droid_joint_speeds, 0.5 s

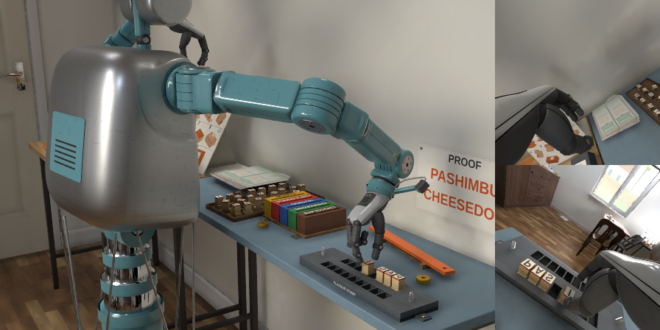R joints 99 78 -123 84 96 -97 -162, 284 -566 58, -7 -16 -98, -98 18 4, 15, tips 15 26 124, 15 68 126, 6 43 72. L joints 108 58 -49 127 88 -112 63, 412 250 429, 0 0 -100, -100 0 0, 39, tips 15 -19 124, 24 -74 125, 6 -74 125. Torso joints 255. Base. Camera -729 -1403 589, 61 75 -24, 77 -64 -3

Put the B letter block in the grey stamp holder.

[0.01, -0.01, 0.22, 0.26, 0.51, -0.02, 0.96, 0.93, 0.000, 0.002, 0.001, 0.001, -0.001, 0.001, 0.001, -0.001, 0.000, 0.00, 0.00, 0.00, 0.00, 0.00, 0.00, 0.00, 0.59, 0.000, 0.000, 0.000, 0.000, 0.000, 0.000, 0.000, 0.000, 0.000, 0.000, 0.000, 0.000, 0.000]
